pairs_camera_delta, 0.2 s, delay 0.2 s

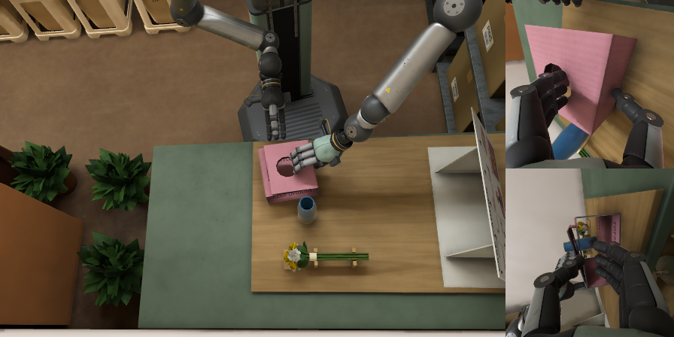R 74 -111 1393, 8 98 -16, 13 15 98, 13, tips 0 -17 145, 23 14 146, 0 15 146, -23 15 147. L 167 -12 1340, -50 41 76, 85 4 53, 70, tips 0 44 145, 23 -43 147, 0 -43 147, -23 -43 147. Base. Camera 2176, -11 -34 -93

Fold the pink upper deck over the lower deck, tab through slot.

R: position x=+0 y=+0 z=+0 grip=+1 thumb thumb_x=+0 thumb_y=+0 thumb_z=+0 index index_x=+0 index_y=+0 index_z=+0 middle middle_x=+0 middle_y=+0 middle_z=+0 ring ring_x=+0 ring_y=+1 ring_z=+0 | L: position x=+4 y=+0 z=+1 rotation rx=-0.2 ry=+0.6 rz=-0.2 grip=+1 thumb thumb_x=+0 thumb_y=+0 thumb_z=+0 index index_x=+0 index_y=+1 index_z=+0 middle middle_x=+0 middle_y=-1 middle_z=+0 ring ring_x=+0 ring_y=+1 ring_z=+0 | base forward=+0 left=+0 turn_left=+0.0
